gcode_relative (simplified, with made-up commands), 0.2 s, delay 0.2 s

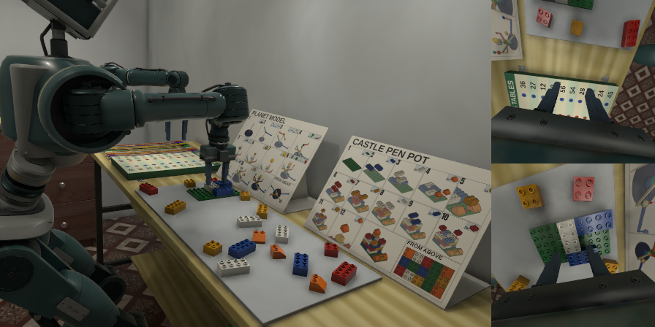R 483 -10 59, 0 0 -100, 100 -3 0, 48. L 432 217 163, 0 0 -100, -100 10 0, 48. Base. Camera -106 -1029 441, 55 80 -26, 83 -55 8

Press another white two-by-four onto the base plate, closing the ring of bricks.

T1 G91 G1 X1.9 Y-43.9 Z1.2 A-0.2 B0.4 C-4.7 S48.3
